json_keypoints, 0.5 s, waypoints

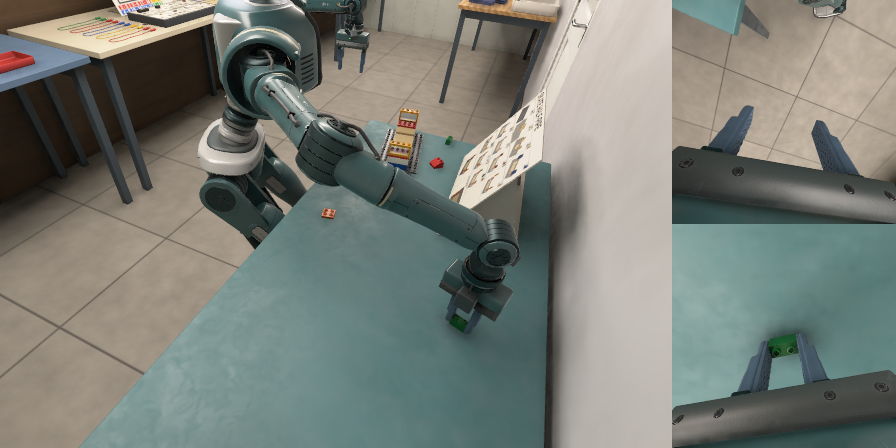R 453 -591 20, 0 -1 -100, 73 -68 0, 31. L 272 418 152, 0 1 -100, -96 28 1, 71. Base. Camera 171 -1013 632, 5 75 -66, 100 -1 5
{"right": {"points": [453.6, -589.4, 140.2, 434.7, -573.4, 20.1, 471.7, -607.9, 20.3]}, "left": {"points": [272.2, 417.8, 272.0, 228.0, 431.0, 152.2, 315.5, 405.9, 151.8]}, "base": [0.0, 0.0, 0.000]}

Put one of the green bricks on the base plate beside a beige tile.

{"right": {"points": [445.3, -502.9, 201.7, 432.9, -487.3, 81.7, 457.3, -519.8, 81.8]}, "left": {"points": [272.2, 417.7, 272.1, 228.1, 431.0, 152.3, 315.6, 405.8, 151.9]}, "base": [0.0, -0.2, 0.000]}
